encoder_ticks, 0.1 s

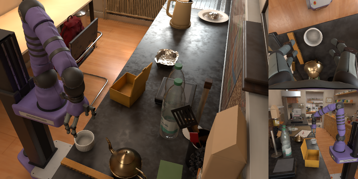R joints 26 4 -7 116 1 60 -111, 369 -198 142, 0 0 -100, 22 98 0, 100, tips 18 -58 147, 18 58 147, -18 58 147, -18 -58 147. Torso joints 528. Camera 781 -762 933, -23 71 -66, 94 33 3
2346,2091,1970,3368,2056,2734,785,100,18,-58,147,18,58,147,-18,58,147,-18,-58,147,528

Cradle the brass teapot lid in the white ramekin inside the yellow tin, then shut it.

2348,2112,1968,3403,2062,2676,780,102,18,-59,146,18,59,147,-18,59,147,-18,-59,147,528
